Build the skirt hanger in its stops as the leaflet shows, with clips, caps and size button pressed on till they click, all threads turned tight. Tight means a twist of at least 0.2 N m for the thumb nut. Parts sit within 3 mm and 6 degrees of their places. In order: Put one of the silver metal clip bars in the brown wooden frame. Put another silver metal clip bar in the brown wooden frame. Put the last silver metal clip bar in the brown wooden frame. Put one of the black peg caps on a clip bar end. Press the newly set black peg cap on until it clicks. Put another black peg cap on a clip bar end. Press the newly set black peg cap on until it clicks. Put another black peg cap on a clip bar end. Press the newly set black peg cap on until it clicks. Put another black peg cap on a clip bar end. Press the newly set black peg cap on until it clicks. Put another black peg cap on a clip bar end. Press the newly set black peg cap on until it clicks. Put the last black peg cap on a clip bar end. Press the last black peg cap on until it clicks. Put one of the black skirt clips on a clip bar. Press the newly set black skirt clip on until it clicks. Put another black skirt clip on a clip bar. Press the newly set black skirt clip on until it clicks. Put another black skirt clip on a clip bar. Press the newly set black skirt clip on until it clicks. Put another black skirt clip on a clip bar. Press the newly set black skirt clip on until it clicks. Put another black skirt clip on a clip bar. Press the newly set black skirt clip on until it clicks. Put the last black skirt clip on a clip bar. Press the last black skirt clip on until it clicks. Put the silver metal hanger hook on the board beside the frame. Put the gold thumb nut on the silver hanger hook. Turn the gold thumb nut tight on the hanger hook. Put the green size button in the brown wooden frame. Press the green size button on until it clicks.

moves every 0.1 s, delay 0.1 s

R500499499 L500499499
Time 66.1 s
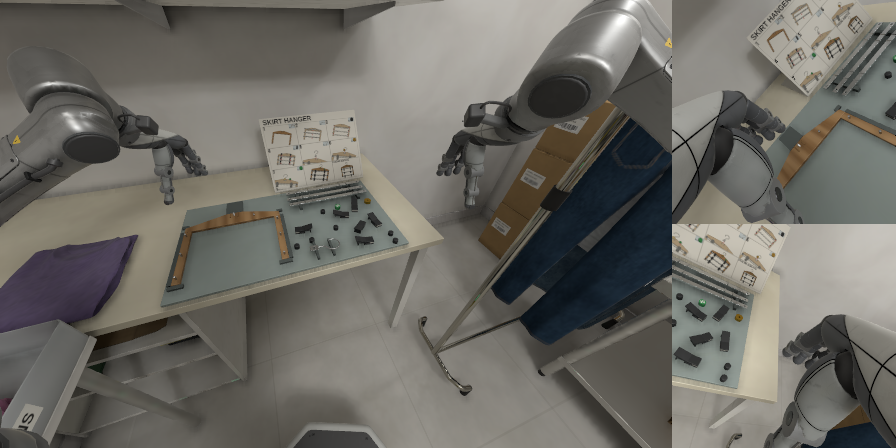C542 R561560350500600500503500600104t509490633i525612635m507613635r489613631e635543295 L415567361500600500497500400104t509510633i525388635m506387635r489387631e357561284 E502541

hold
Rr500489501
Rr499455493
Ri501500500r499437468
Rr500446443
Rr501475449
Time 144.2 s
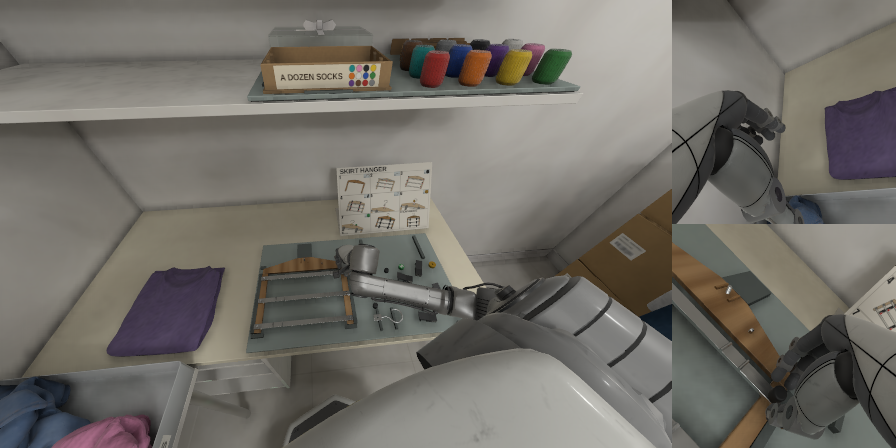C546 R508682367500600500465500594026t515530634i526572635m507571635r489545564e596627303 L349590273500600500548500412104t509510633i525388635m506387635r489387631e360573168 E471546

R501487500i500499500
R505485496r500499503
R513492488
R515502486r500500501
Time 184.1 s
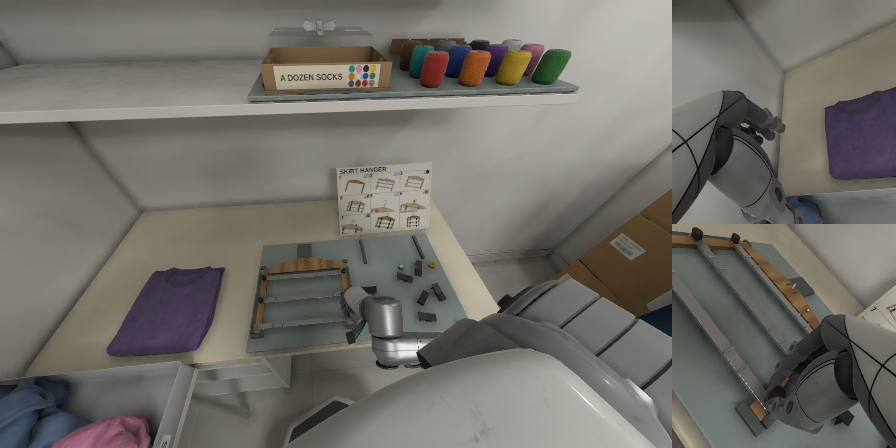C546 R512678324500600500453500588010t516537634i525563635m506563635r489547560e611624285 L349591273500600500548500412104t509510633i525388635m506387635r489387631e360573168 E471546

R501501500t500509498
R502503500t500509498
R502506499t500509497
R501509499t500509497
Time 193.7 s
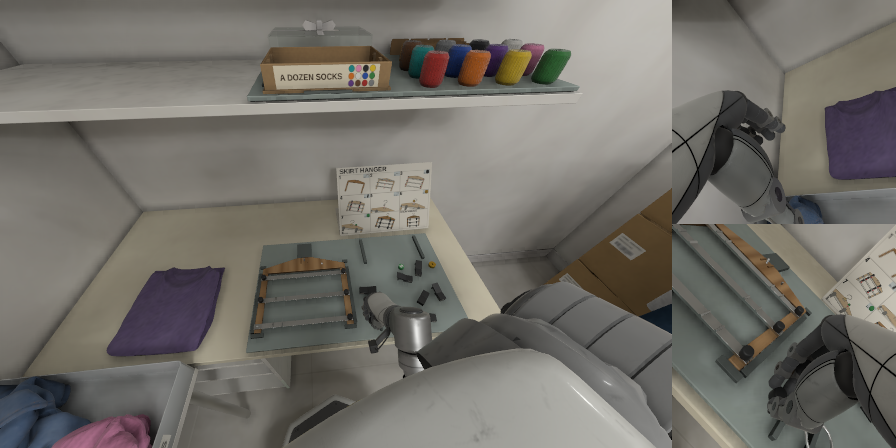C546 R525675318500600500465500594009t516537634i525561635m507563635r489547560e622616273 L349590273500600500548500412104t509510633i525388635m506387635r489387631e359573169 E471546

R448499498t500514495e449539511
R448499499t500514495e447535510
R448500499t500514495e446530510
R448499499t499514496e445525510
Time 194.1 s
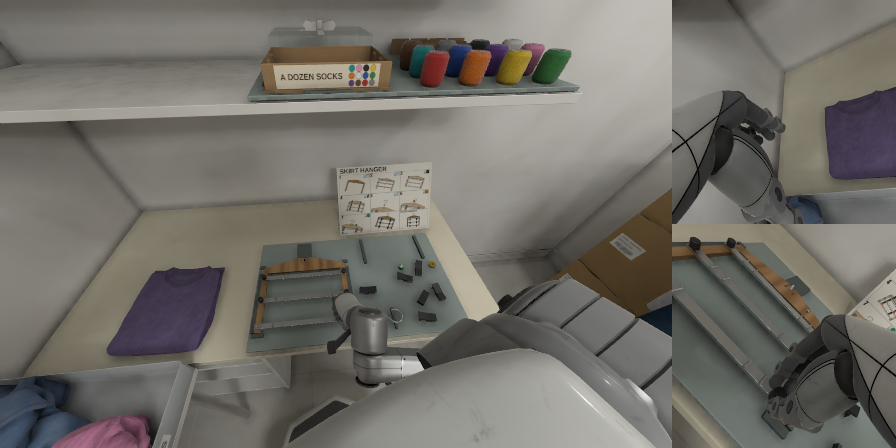C546 R502675318500600500465500594009t516537634i525561635m507563635r489547560e601633278 L349590273500600500548500412104t509510633i525388635m506387635r489387631e360573169 E471546

R449499498t499514496e446521509
R449499498t499514496e446517508
R449499499t499514495e446514508
R448499499t499514495e446510508
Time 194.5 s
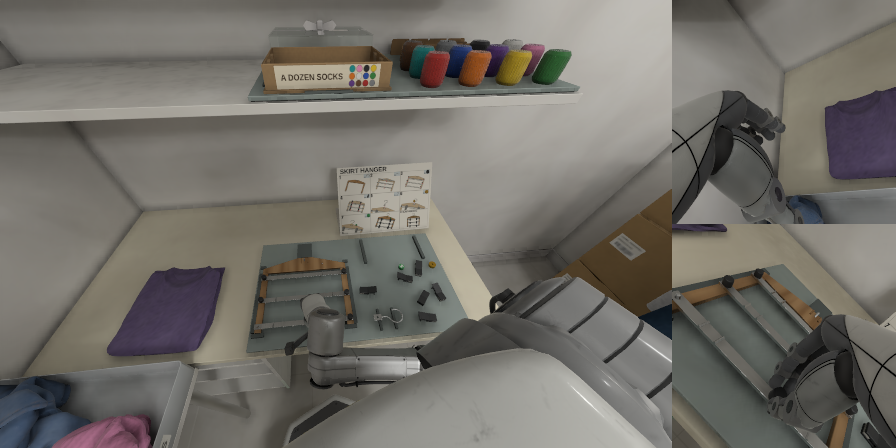C546 R479676317500600500465500594009t516537634i525561635m507563635r489547560e577643281 L349591273500600500548500412104t509510633i525388635m506387635r489387631e360573168 E471546

R448499498t499514495e447506507
R449499498t499514496i499493498e448503506
R449499499t499514496e449500505
R453499499t499513495e453498504
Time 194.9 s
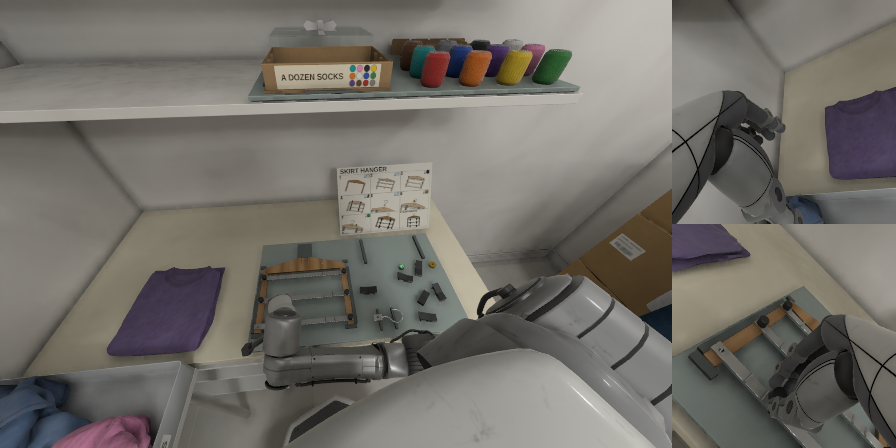C546 R456676317501600500465500594009t516537634i526561636m507563635r489547560e554646284 L349591273500600500548500412104t509510633i525388635m506387635r489387631e360573168 E471546

R459499499t499514495e460496503
R469502499t499513495e469496502
R479504499t499513496e480496501
R489505499t499513496
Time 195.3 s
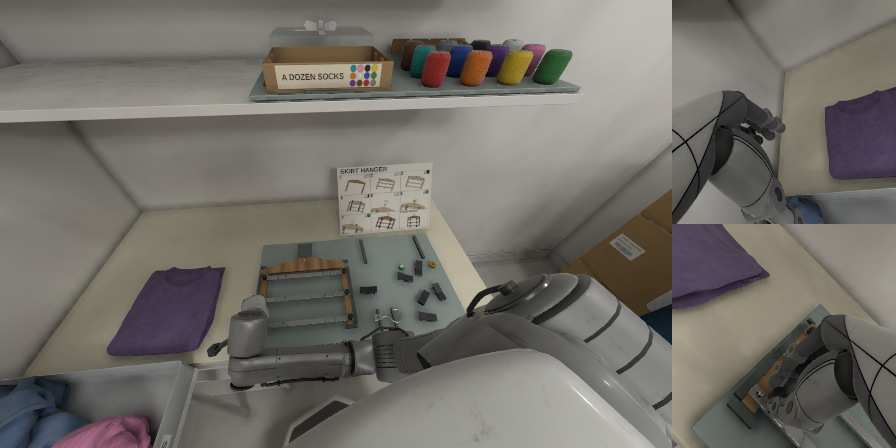C546 R440676316501600500465500594009t516537634i526561636m507563635r489547560e536645286 L349591273500600500548500412104t509510633i525388635m506387635r489387631e360573168 E471546

Rt499513496
Rt499514496
Rt499514496
R501499500t499514496
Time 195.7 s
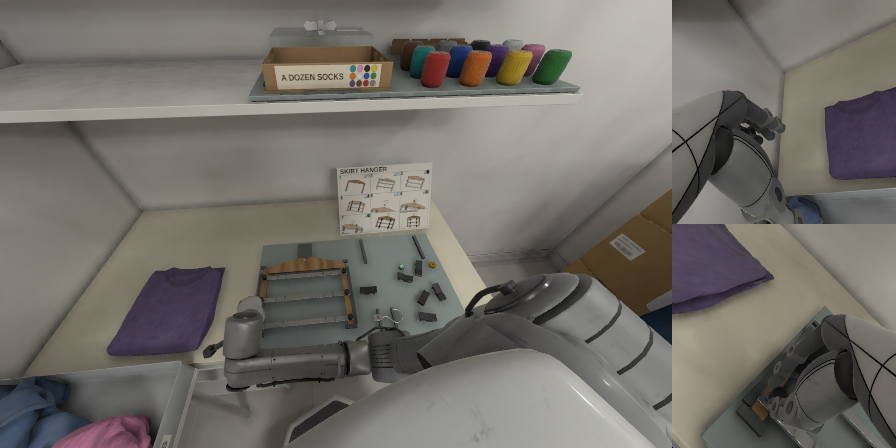C546 R438678316500600500465500594009t516537634i526561636m507563635r489547560e534644286 L349591273500600500548500412104t509510633i525388635m506387635r489387631e360573168 E471546

Rt499513495
Rt499513495
R502499500t499513495i498493497
Rt498513496
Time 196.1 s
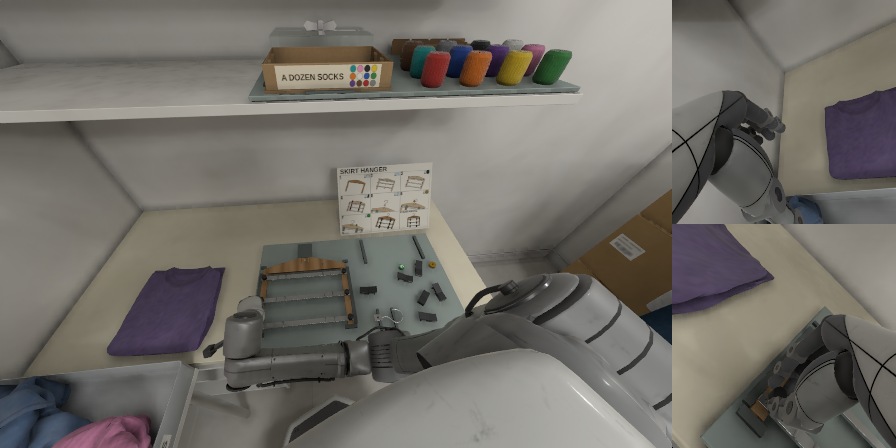C546 R438678316500600500465500593009t516537634i526561636m507563635r489547560e534644286 L349591273500600500548500412104t509510633i525388635m506387635r489387631e360573168 E471546

Rt498513496
Rt498514496
Rt498514496
Rt498514496
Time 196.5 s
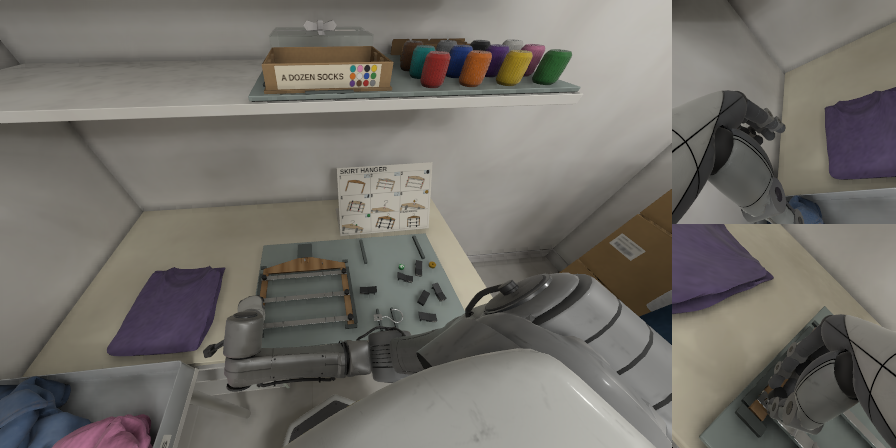C546 R438678316500600500465500593009t516537634i525561635m507563635r489547560e534644286 L349591273500600500548500412104t509510633i525388635m506387635r489387631e360573168 E471546

R501502500t498514496
R500505499t498514496
R500508499t498514496
R501509499t498514496
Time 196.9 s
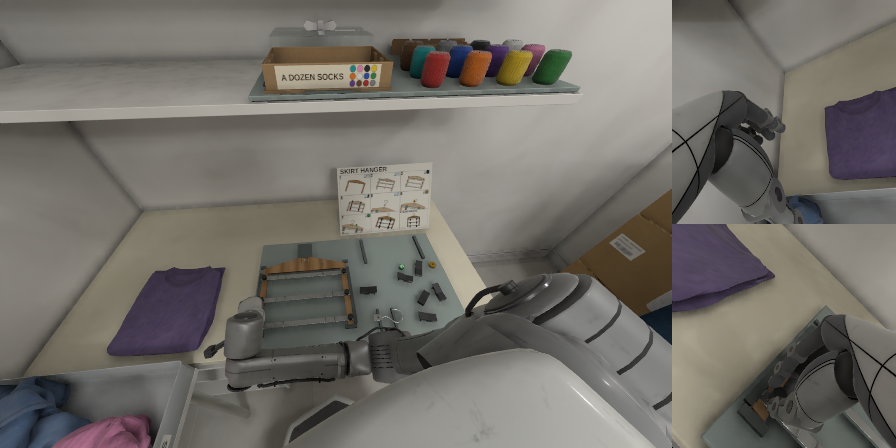C546 R438679316500600500465500594009t516537634i526561635m507563635r489547560e534644286 L349591273500600500548500412104t509510633i525388635m506387635r489387631e360573168 E471546

Rt498514496
R502501500t498514496
Rt498514495
Rt498514495
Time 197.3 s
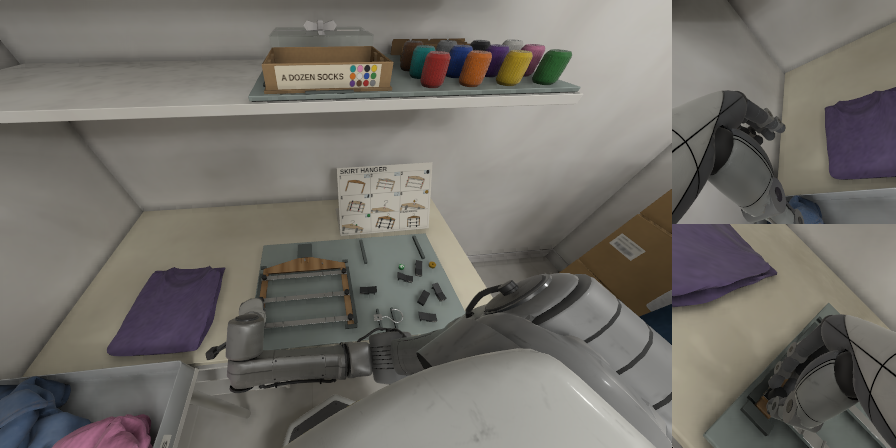C546 R438681316500600500465500593009t516537634i525561635m507563635r489547560e534644285 L349591273500600500548500412104t509510633i525388635m506387635r489387631e360573168 E471546

Rt498511496i499495498m500495498
Rt499503499i500498499m500498499
Rt500499500i500501500m500501500
hold
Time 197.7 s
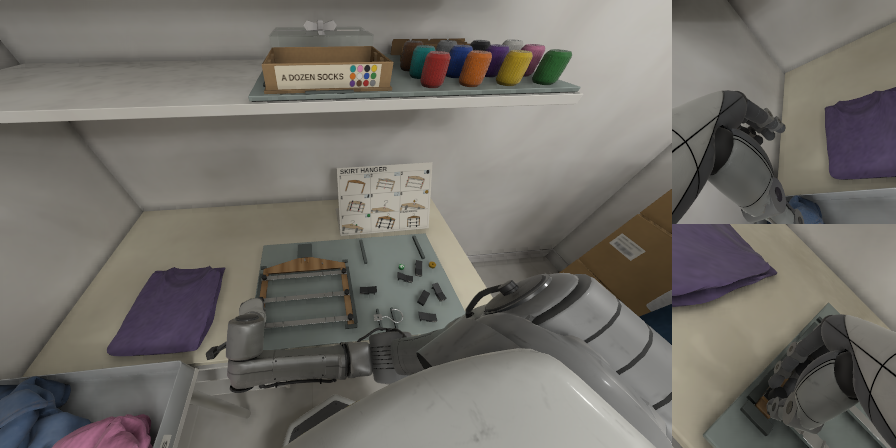C546 R438681316500600500465500593011t516536634i526561635m507563635r489547560e534644285 L349591273500600500548500412104t509510633i525388635m506387635r489387631e360573168 E471546

Rt500499500m500501500
Ri500501500m500501500
Rt500497500i500503500m500503500
Rt499494500i500509500m500507500r500499503
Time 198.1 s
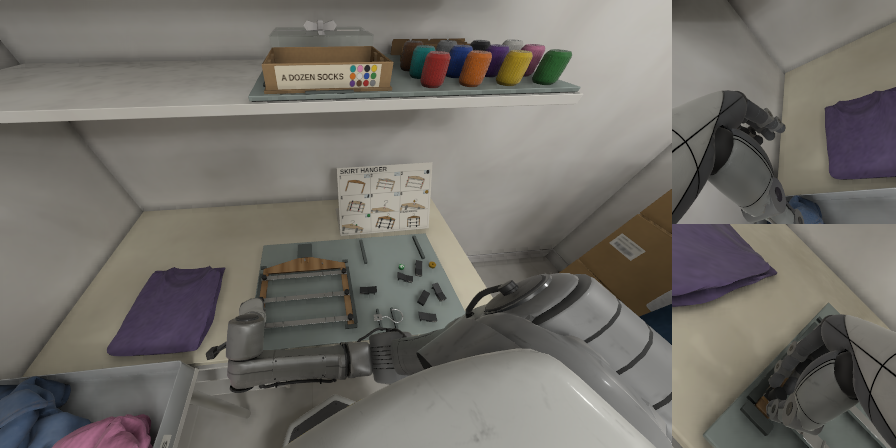C546 R438681316500600500465500593014t516534634i526563635m507565636r489547560e534644285 L349591273500600500548500412104t509510633i525388635m506387635r489387631e360573168 E471546

Rr500497506
Rt500497500r500497507
Rr500498507
hold
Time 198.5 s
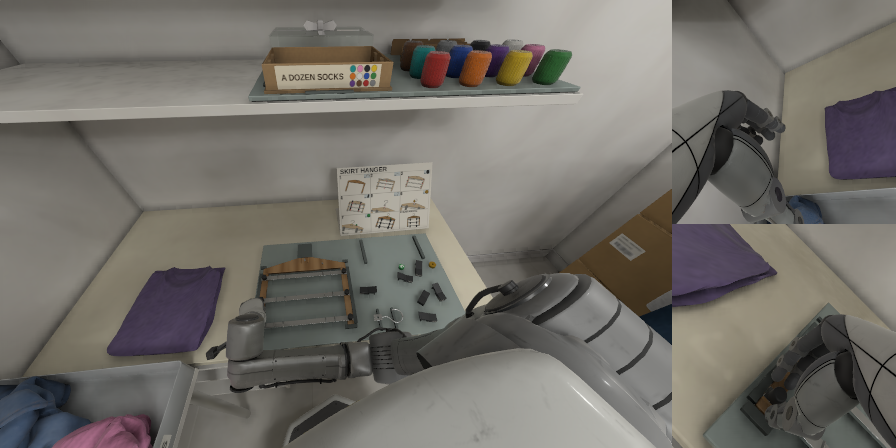C546 R438681316500600500465500593027t515529634i526572635m507572636r489544567e534644285 L349591273500600500548500412104t509510633i525388635m506387635r489387631e360573168 E471546

R501498500r500500503
R501491500r500500502
R502485498
R509488491
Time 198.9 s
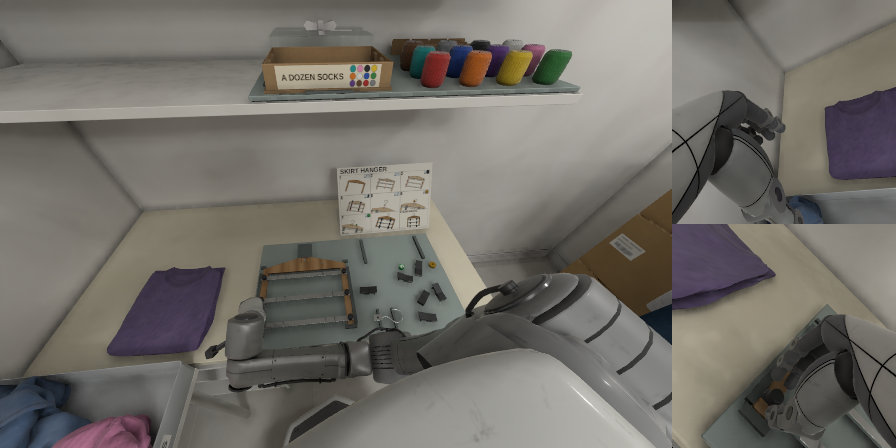C546 R438679316500600500465500593027t515529634i526572636m507572636r489543571e534644285 L349591273500600500548500412104t509510633i525388635m506387635r489387631e360573168 E471546

R516496486
R514506489e512503496
R509514495
R505516498
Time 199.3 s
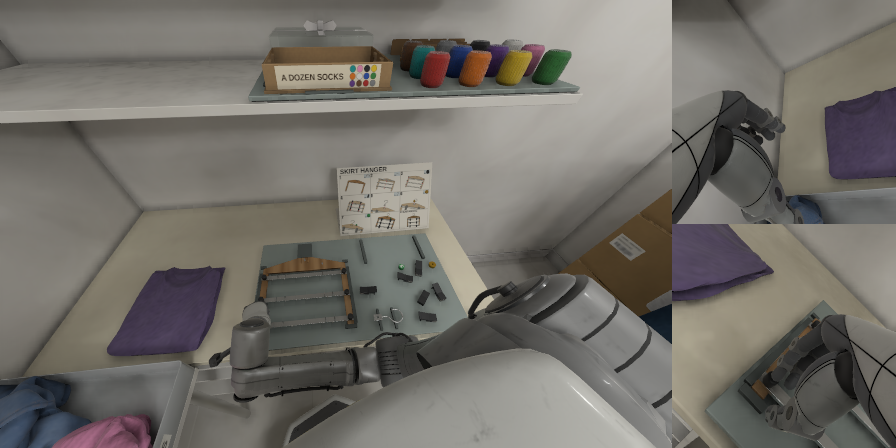C546 R442679312499600501465499593027t515529634i526571635m507572636r489543571e538646283 L349590273500600500548500412104t509510633i525388635m506387635r489387631e360573169 E471546

R505518498
R505518498
hold
Ri500501502
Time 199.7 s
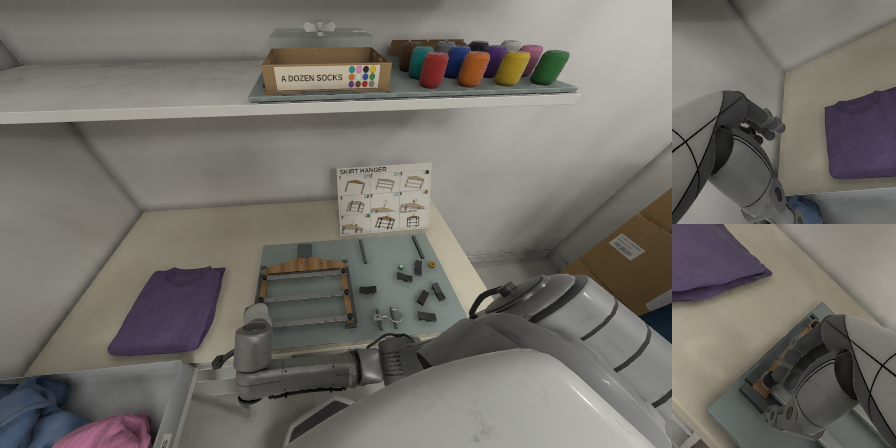C546 R442680313497600503465496593026t515529634i526571634m507572636r489543571e539646283 L349591274500600500548500412104t509510633i525388635m506387635r489387631e360573169 E471546

hold
R505515499t500498500i500505503m500503500
R503503500t499496500i500509503m500505500
R502492501i499510503
R509488506i499510502
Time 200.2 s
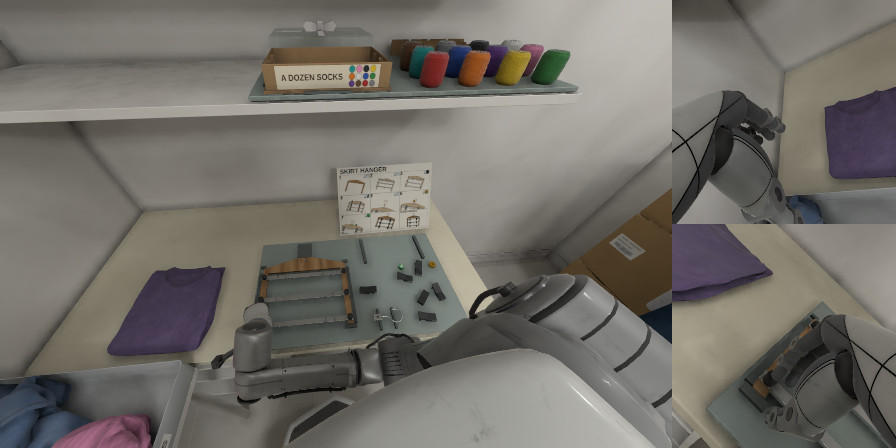C546 R442679313498600502464498593032t515526634i526574636m507575636r489543571e539646283 L349591274500600500548500412104t509510633i525388635m506387635r489387631e360573169 E471546

R521488510499501499500i500502500e512499507
R534493514500503500500i500497499e525500507
R541497517500504500500e532500504
R545500519500505499500i500498499e535500502
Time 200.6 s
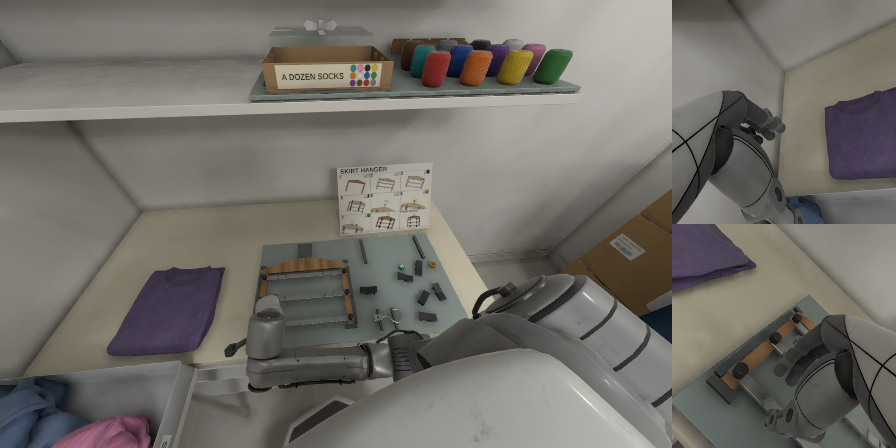C546 R453675317499600501467499594036t514525634i525578636m507577636r489543571e545646284 L349590273500600500548500412104t509510633i525388635m506387635r489387631e360573168 E471546

R546500520500506499500e535499501
R546500520500507500500e536497500
R547500519500507500500e536496499
R547500519500507500500e535495499
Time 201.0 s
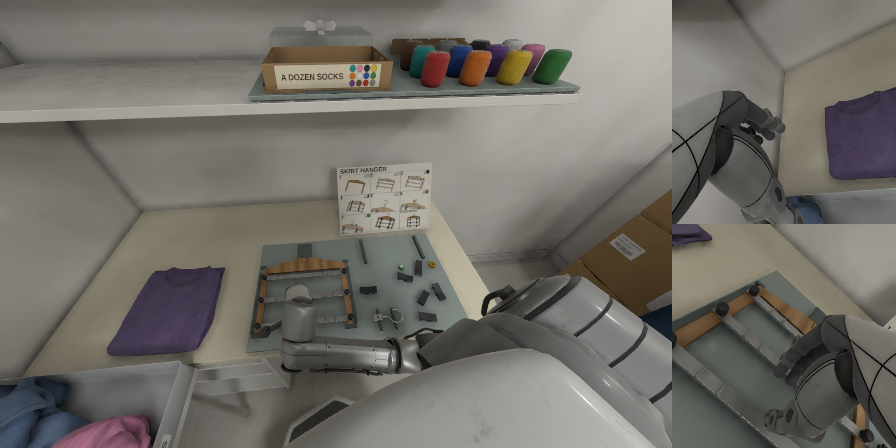C546 R472675326499600500476499597036t514525634i525577636m507577636r489543571e561645285 L349590273500600500548500412104t509510633i525388635m506387635r489387631e360573168 E471546

R547500520500507499500e535493499
R547499520500507499500e534491498
R547500520501507500500e534490498
R547500520501507500500
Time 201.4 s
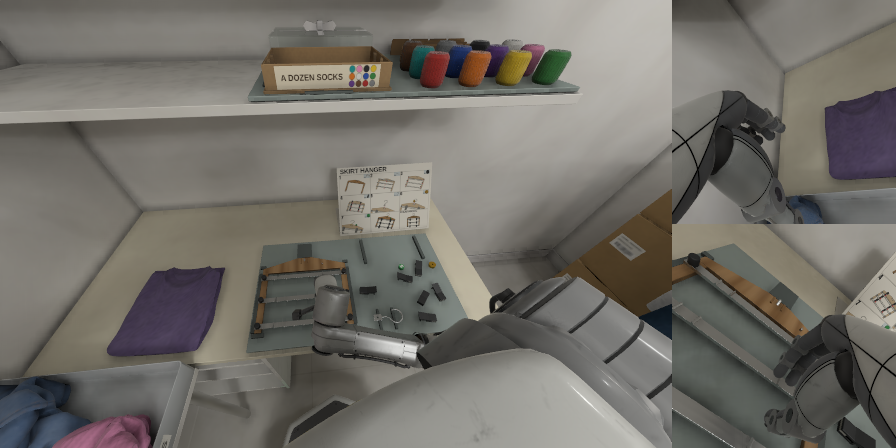C546 R492675335500600500486500599036t514525634i525577636m507577636r489543571e577642284 L349591273500600500548500412104t509510633i525388635m506387635r489387631e360573168 E471546

R547500519500506499500
R547500519500506499500e532486497
R546500519500507500500e531485498
R541500517500507500500e525488497
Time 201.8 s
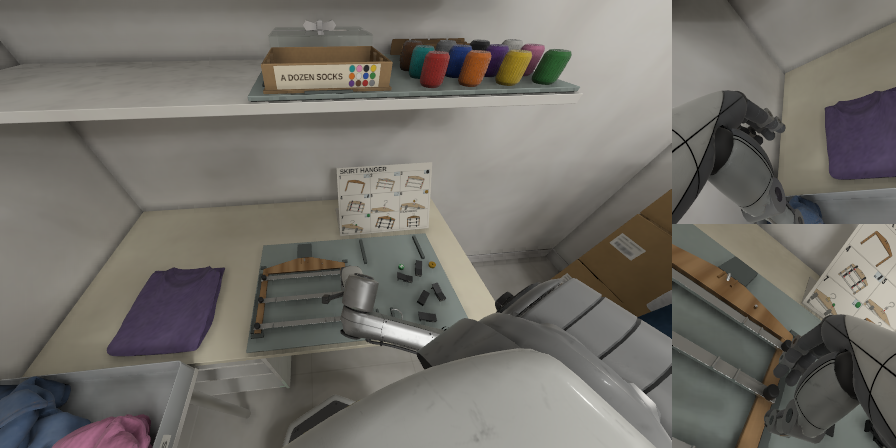C546 R512675343500600500495500600036t514525634i525577636m507577636r489543571e592637282 L349591273500600500548500412104t509510633i525388635m506387635r489387631e360573168 E471546

R534502514501507500500e519491496
R523505510501505500500
R514508506500504499500
R507506502500502499500
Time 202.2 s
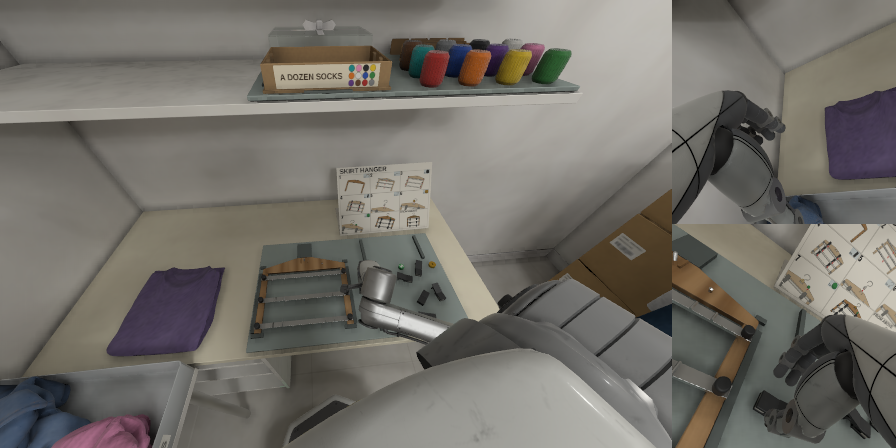C546 R524677349500600500504500600036t514525634i525577636m507577636r489543571e601632280 L349590273500600500548500412104t509510633i525388635m506387635r489387631e360573168 E471546

hold
hold
hold
hold
R501509500t500502500i500498500m500498500
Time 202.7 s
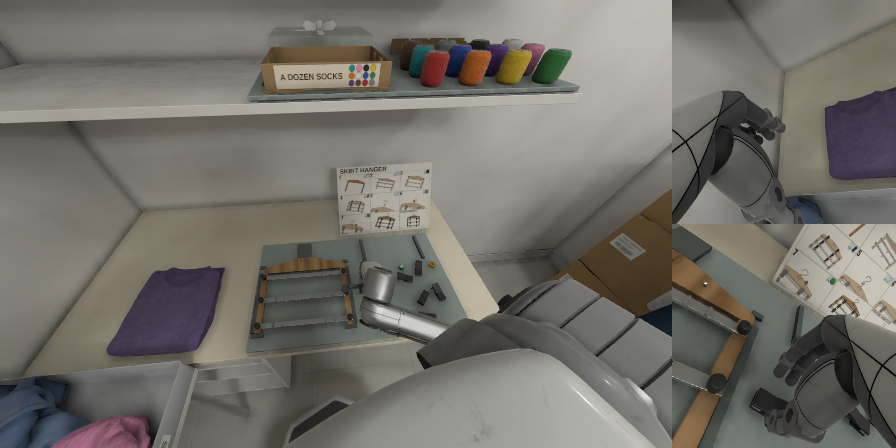C546 R526678349500600500505500600036t514525634i525577636m507577636r489543571e601632280 L349590273500600500548500412104t509510633i525388635m506387635r489387631e360573168 E471546

R500518500t501505500i500494500m500494500
R501519499
R501514499t501504500i500494500m500494500
R501507499t501504500i500494500m500494500
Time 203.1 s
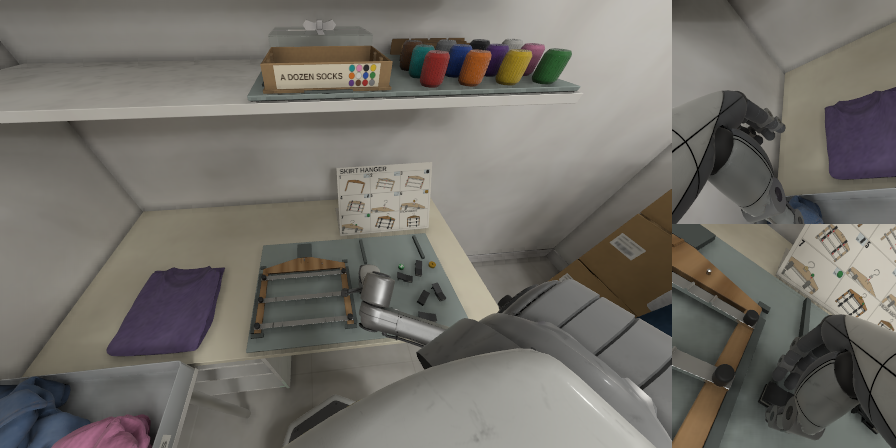C546 R525685349501600500505500600026t515529634i525572636m507571636r489543571e600633278 L349590273500600500548500412104t509510633i525388635m506387635r489387631e360573168 E471546

Ri500494500m500494500
Rt500499500i500494500m500499500
Rt501507498i500496499m500497498r500500499
Rt502517495i499494497m500493496r500500497
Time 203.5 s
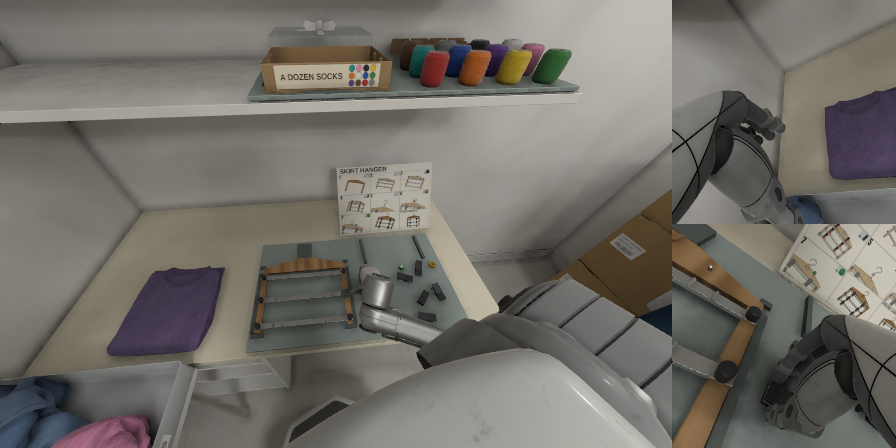C546 R525686349501600500505500600022t515529635i526566636m507568636r489543571e600634278 L349590273500600500548500412104t509510633i525388635m506387635r489387631e360573168 E471546

Rt502524492i498492496m499490495
R501499500t502522493m499491496r500500497
R501494500500498501500t502521494i499490497m499490497r500500497
R500488500500495501500t502520494i499489497m500490496r500500497
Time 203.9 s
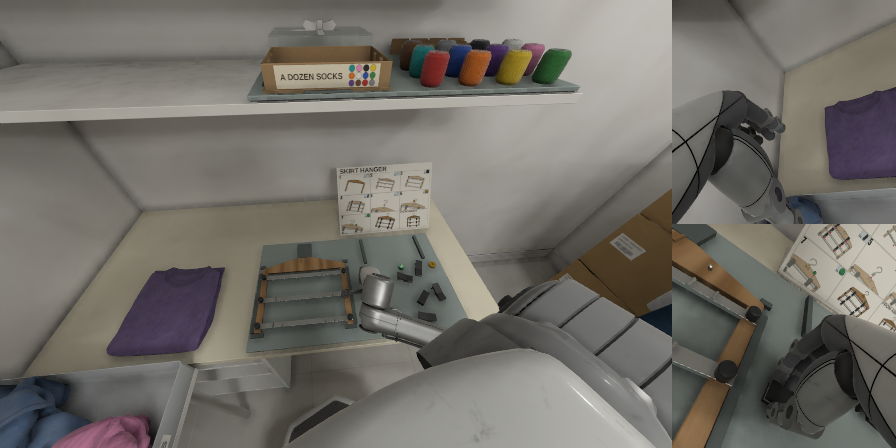C546 R525685349500600500505500600019t516532634i525567635m506567635r489543568e600634278 L349590273500600500548500412104t509510633i525388635m506387635r489387631e360573168 E471546

R498482501500485500500t502520494r500500497e518484517
R493478502500474500500t502520494r500501497e526474528
R482481505500465500500t502520494r500501497e524469540
R470487509500459500500t502521494r500501497
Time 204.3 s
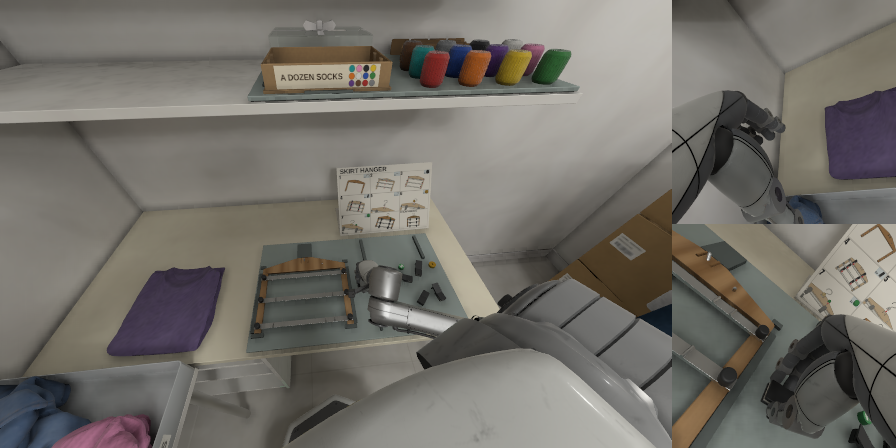C546 R523678350500600501477500597019t516532634i526567635m507567635r489544564e607627284 L349590273500600500548500412104t509510633i525388635m506387635r489387631e360573168 E471546

R463493511499456501500t502521494
R461497511499455501500t502521493r500501498
R462499511499456501500t502521493
R463499511499456501500t502521493r500502499
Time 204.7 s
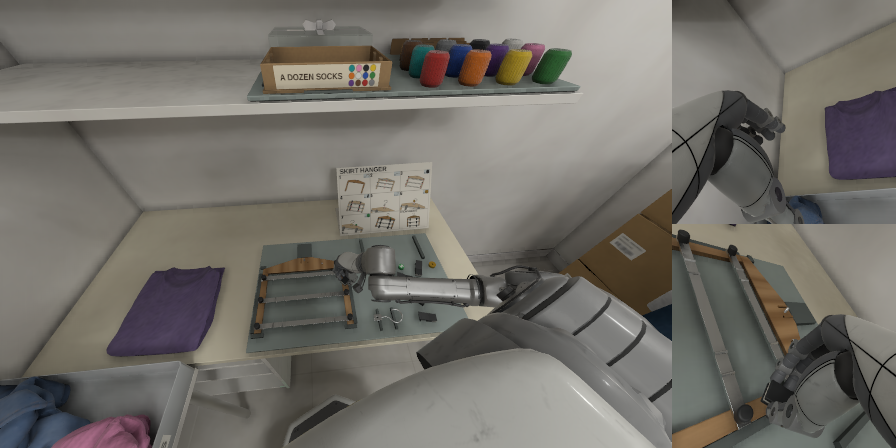C546 R506676354501600501423500563019t516532634i526567635m507567635r489545561e609614307 L349590273500600500548500412104t509510633i525388635m506387635r489387631e360573168 E471546

R467500510499456501500t502521493
R473501509499458501500t502521493
R483504507499466501500t502521493
R492507505500477501500t502521493
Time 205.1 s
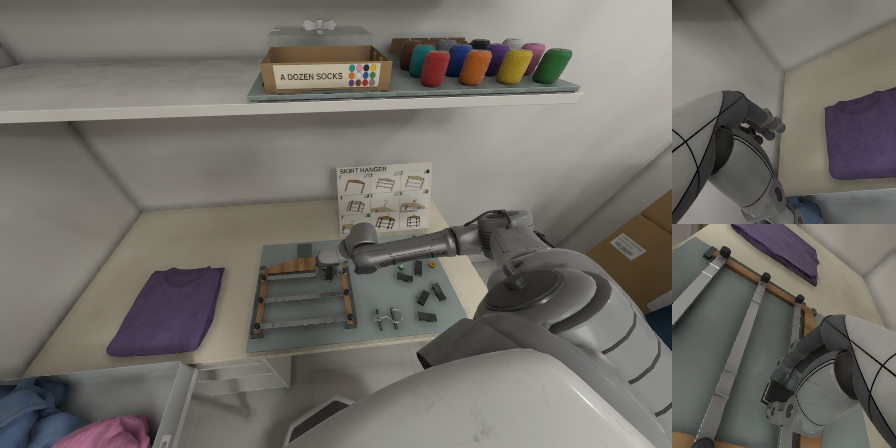C546 R493677358501600500400501506019t516532634i526567636m507567635r489547560e598596335 L349590273500600500548500412104t509510633i525388635m506387635r489387631e360573168 E471546

R498505502500488501500t502521493e484482518
Rt502521493
Rt502521493
Rt502521493
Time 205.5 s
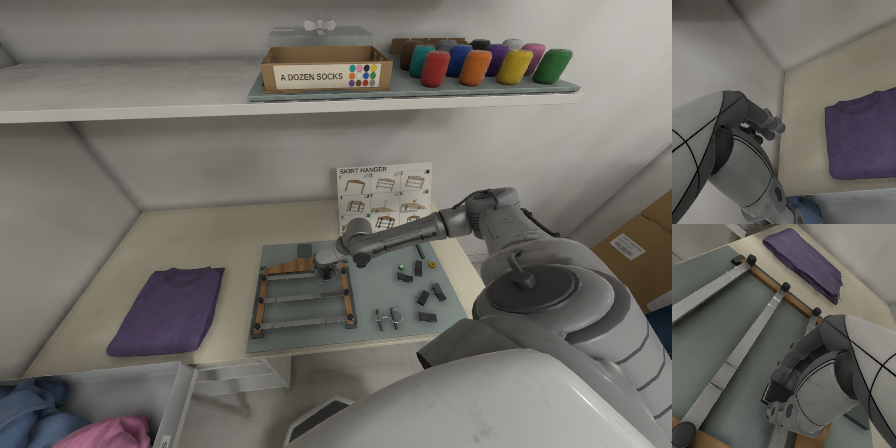C546 R492679359500600500400500490019t516532634i526567636m507567635r489547560e592587343 L349590273500600500548500412104t509510633i525388635m506387635r489387631e360573168 E471546

Rt502521493
Rt502521493
R500499499t502521493
Rt502521493
R500500499t502521493
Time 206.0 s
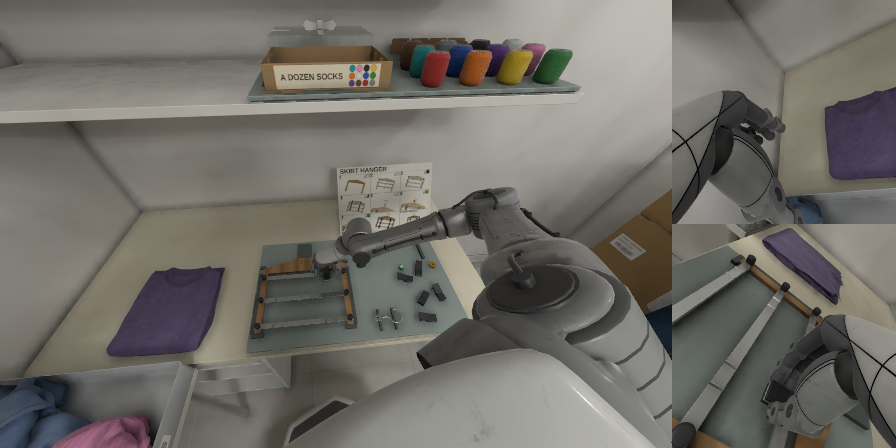C546 R492679359500600500400500490019t516532634i526567636m507567635r489547560e591587343 L349591273500600500548500412104t509510633i525388635m506387635r489387631e360573168 E471546

R500500499t502521493
Rt502521493
Rt502521493
R502500499t502521493
R503503500499499501500t502521493m499490496
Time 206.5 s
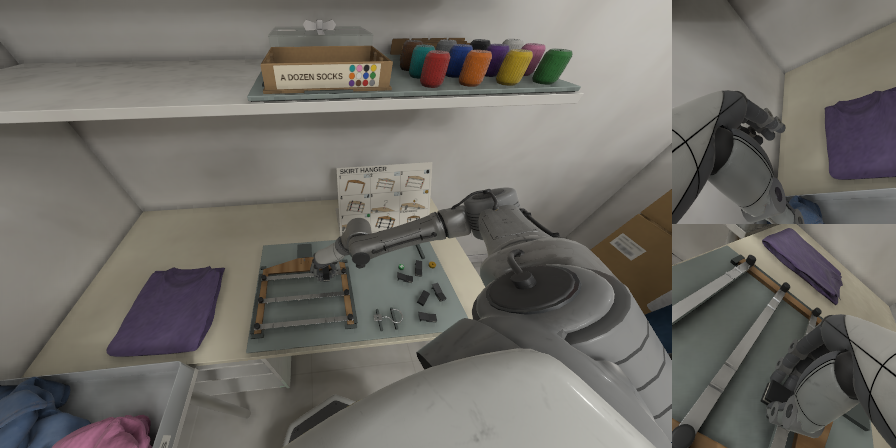C546 R491679359500600500400500490019t516532634i526567636m507567635r489547560e591587343 L349591273500600500548500412104t509510633i525388635m506387635r489387631e360573168 E471546

R503507500499499502500t502521493
R502511500t502521493
R502511498t502521493
Rt502521493
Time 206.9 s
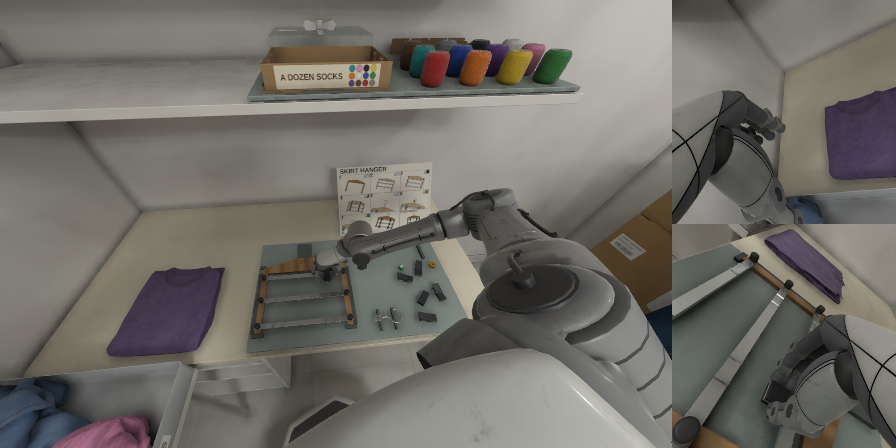C546 R492683359498600499401498489019t516532634i526567636m507567635r489547560e591588343 L349590273500600500548500412104t509510633i525388635m506387635r489387631e360573168 E471546

Rt502521493
Rt502521493
Rt502521493
Rt502521493
Rt502521493
Rt502521493
Rt501521493
Rt501521493
Rt501521493
Rt501521493
Rt501516495i499492497m500493497
Rt500505499i500497499m500497499
Rt500499500i500501500m500501500
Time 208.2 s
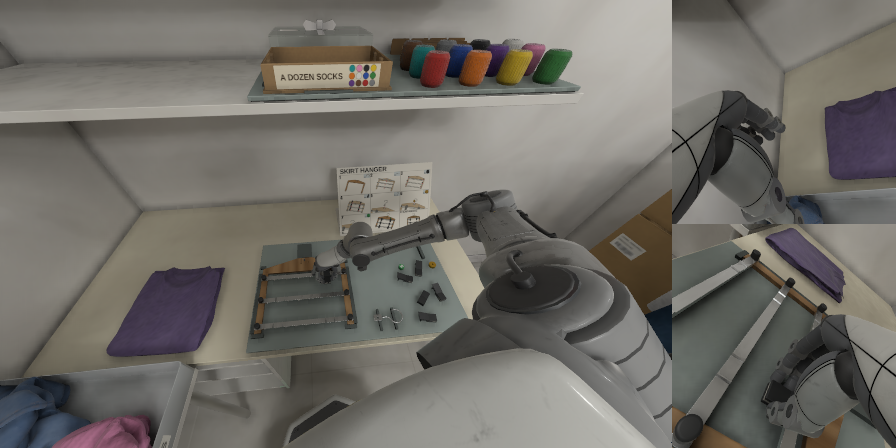C546 R492684359498600499401498489019t516532634i526567636m507567635r489547560e590589343 L349590273500600500548500412104t509510633i525388635m506387635r489387631e360573168 E471546

hold
Ri500501500m500501500
Rt500500499i500501500m500501500
Rt500498500i500503500m500503500
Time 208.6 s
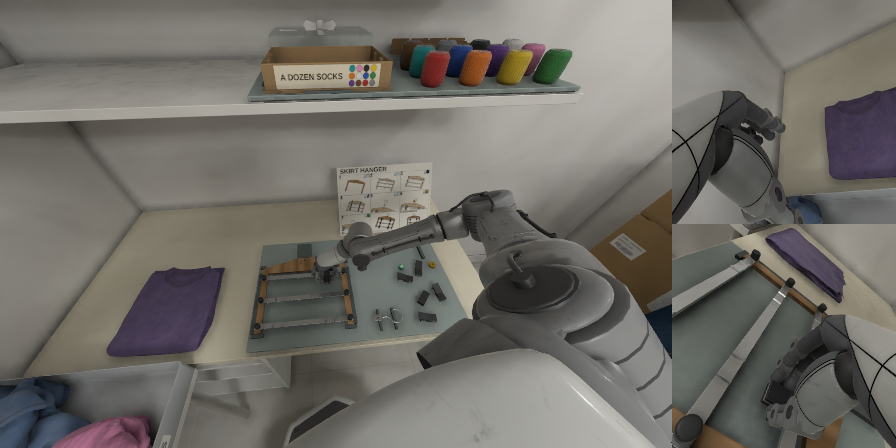C546 R492684359498600499401498489023t515530634i526569636m507569636r489547560e590589343 L349590273500600500548500412104t509510633i525388635m506387635r489387631e360573168 E471546

Rt499497500i500503500m500503500
hold
Rt500499500i500502500r500498505
R501498499t500501500r500497507
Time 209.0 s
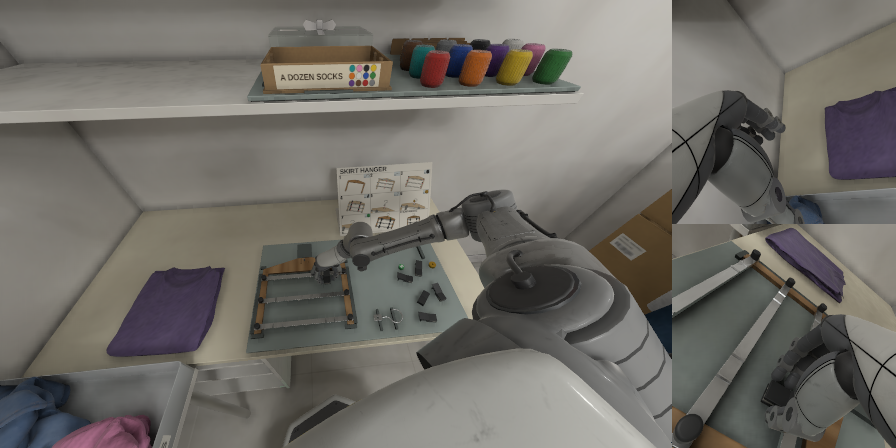C546 R492684359498600499401498489028t515528634i526572636m507572636r489547560e590589343 L349590273500600500548500412104t509510633i525388635m506387635r489387631e360573168 E471546

R501489499501500499500r500497507
R499482501r500499506
R490486510
R481496517r500500503
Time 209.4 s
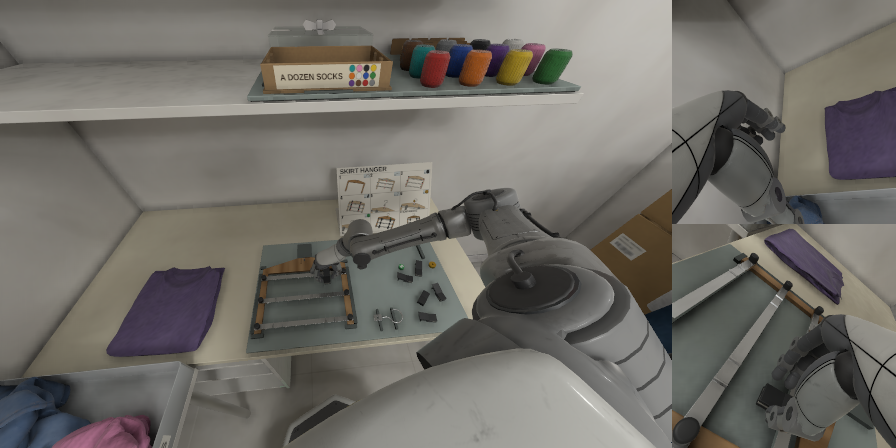C546 R492680359499600500401499489028t515529634i526573636m507572636r489543568e591587343 L349590273500600500548500412104t509510633i525388635m506387635r489387631e360573168 E471546

R486506512
R496512502
R503513496
R505516495
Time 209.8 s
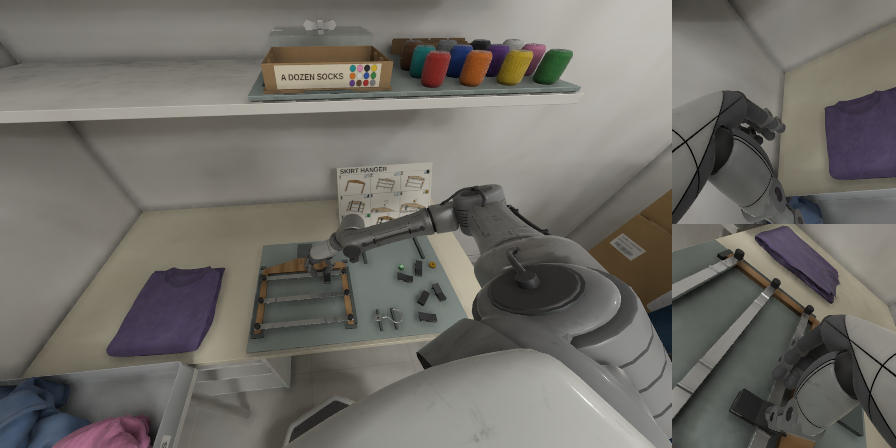C546 R487680364499600500401499489029t515528634i526573636m507572636r489543571e586588346 L349591273500600500548500412104t509510633i525388635m506387635r489387631e360573168 E471546

R504516495499500500500
hold
hold
Rt500499502
